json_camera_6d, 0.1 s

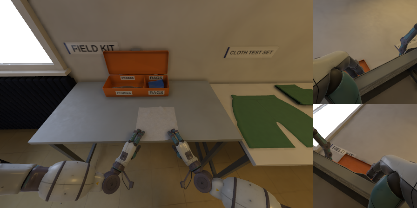R 101 227 705, -38 -21 90, -23 -92 -31, 89, tips 21 3 153, 30 113 154, 6 113 155. L -103 229 706, 37 -23 90, -19 93 31, 90, tips 21 -3 153, 30 -114 155, 6 -114 154. Base. Head 0 45. Camera 1447, 0 -71 -71
{"right": {"position": [0.101, 0.227, 0.705], "rotation": [-0.897, 0.325, -0.301, -0.230, -0.922, -0.311], "gripper": 0.089, "thumb": [0.021, 0.003, 0.153], "index": [0.030, 0.113, 0.154], "middle": [0.006, 0.113, 0.155]}, "left": {"position": [-0.103, 0.229, 0.706], "rotation": [0.910, 0.288, -0.298, -0.192, 0.930, 0.313], "gripper": 0.090, "thumb": [0.021, -0.003, 0.153], "index": [0.030, -0.114, 0.155], "middle": [0.006, -0.114, 0.154]}, "base": [0.000, 0.000, 0.000], "head": [0.001, 0.786]}

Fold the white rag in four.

{"right": {"position": [0.101, 0.228, 0.705], "rotation": [-0.896, 0.325, -0.301, -0.231, -0.923, -0.308], "gripper": 0.089, "thumb": [0.021, 0.003, 0.153], "index": [0.030, 0.113, 0.154], "middle": [0.006, 0.113, 0.155]}, "left": {"position": [-0.104, 0.231, 0.708], "rotation": [0.910, 0.288, -0.297, -0.193, 0.930, 0.311], "gripper": 0.090, "thumb": [0.021, -0.003, 0.153], "index": [0.030, -0.113, 0.155], "middle": [0.006, -0.114, 0.154]}, "base": [0.000, 0.000, 0.000], "head": [0.001, 0.786]}
